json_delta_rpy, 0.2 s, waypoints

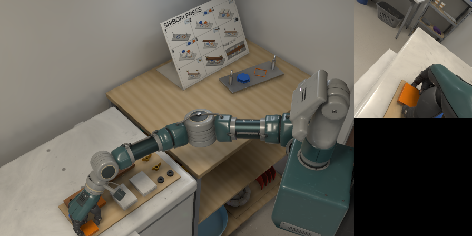R 631 231 23, -6 4 -100, 45 89 1, 26, tips 15 18 125, 15 74 126, 6 43 74, -10 40 66, -22 39 60. Base. Camera 116 753 1179, 27 -66 -70, -92 -38 0

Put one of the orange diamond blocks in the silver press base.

{"arm": {"position": {"x": 0.1, "y": 0.0, "z": -0.1}, "grip": 0.09, "thumb": {"thumb_x": 0.9, "thumb_y": 18.3, "thumb_z": -4.3}, "index": {"index_x": 2.2, "index_y": -17.7, "index_z": -4.3}, "middle": {"middle_x": 0.0, "middle_y": 0.0, "middle_z": -4.0}, "ring": {"ring_x": 0.0, "ring_y": 0.0, "ring_z": -3.8}, "little": {"little_x": 1.3, "little_y": 0.0, "little_z": -3.9}}}
